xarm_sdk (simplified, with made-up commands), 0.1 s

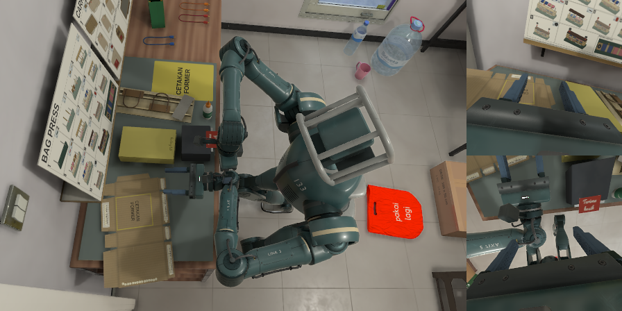R 342 -44 244, 0 0 -100, 0 -100 0, 110. L 524 -32 144, 99 -11 -7, -11 -99 1, 64. Base. Camera 485 357 1259, -16 -38 -91, -99 12 12
right.set_servo_cartesian([342.2, -44.1, 243.5, 179.8, 0.0, -0.1])
right.set_gripper_position(850)
left.set_servo_cartesian([523.5, -31.6, 143.9, 174.9, -85.9, -1.4])
left.set_gripper_position(494)
base.move(0.0, 0.0, 0.0)

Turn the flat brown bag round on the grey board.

right.set_servo_cartesian([341.4, -44.6, 243.9, 179.9, -0.1, -0.1])
left.set_servo_cartesian([522.8, -32.1, 144.4, 175.3, -85.9, -1.8])
base.move(14.6, 10.0, 2.9)
